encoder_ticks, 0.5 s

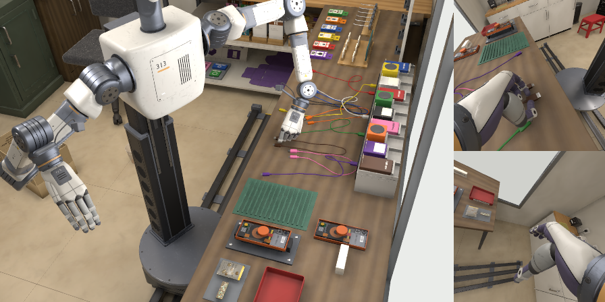R joints -14 59 56 126 75 -102 9, 360 -479 371, 0 0 -100, 100 0 0, 96, tips 15 -12 123, 21 106 124, 4 106 125, -13 107 122, -28 104 102. L joints 63 86 -123 101 -30 33 84, 240 373 7, -29 -18 -94, -53 85 0, 4, tips 18 -32 107, 18 -59 108, 7 -45 63, -10 -42 56, -22 -42 51. Torso joints 788. Base. Camera 1218 -695 1237, -58 47 -66, 67 74 -6
1888,2720,2691,3481,2904,889,2152,96,15,-12,123,21,106,124,4,106,125,-13,107,122,-28,104,102,2765,3029,643,3198,1707,2426,3007,4,18,-32,107,18,-59,108,7,-45,63,-10,-42,56,-22,-42,51,788,0,0,2048

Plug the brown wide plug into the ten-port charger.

1887,2719,2691,3481,2904,890,2152,96,15,-12,123,21,106,124,4,106,125,-13,107,122,-28,104,102,2740,3041,636,3199,1740,2419,2952,0,17,-35,105,19,-55,106,7,-45,65,-10,-43,57,-22,-41,52,788,0,0,2048
